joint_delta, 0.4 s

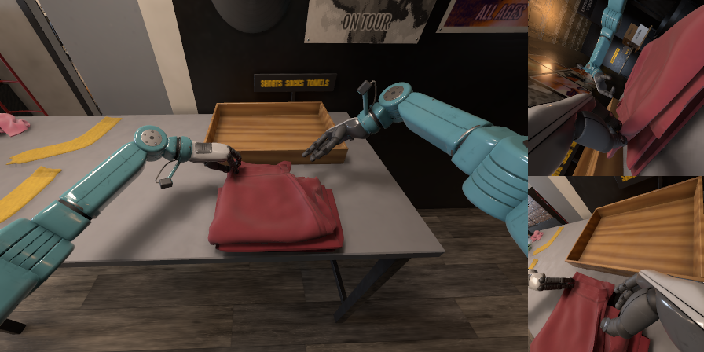R joints 97 24 -87 34 132 -79 25, 639 -141 939, -54 72 -43, 77 23 -60, 43, tips 15 25 124, 21 99 126, 4 68 125. L joints 67 28 -47 70 103 -56 -76, 647 90 879, 34 -39 -85, -4 90 -43, 0, tips 14 -38 125, 22 -52 126, 3 -53 126. Torso joints 218. Base. Head 0 43. Camera 189 0 1277, 73 0 -68, 0 -100 0

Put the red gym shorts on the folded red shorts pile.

R524542505565474497440501t500499500i500504498m500500500 L461496550449606477402500t505464482i496525488m501512493 B500500500
